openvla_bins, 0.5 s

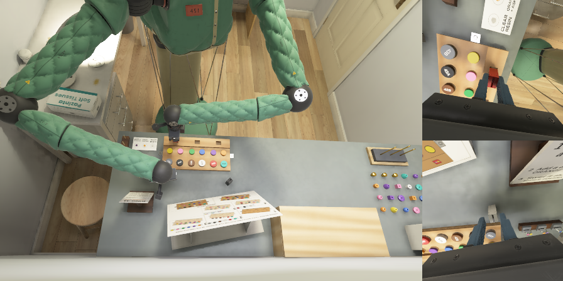R -214 171 1088, -13 25 96, -98 9 -15, 32. L -176 -17 1174, -11 42 90, 0 -91 42, 19. Base. Camera 1143, 10 -42 -90

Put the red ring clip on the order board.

125 135 145 127 131 135 73 126 135 142 128 128 128 27 128 128 128
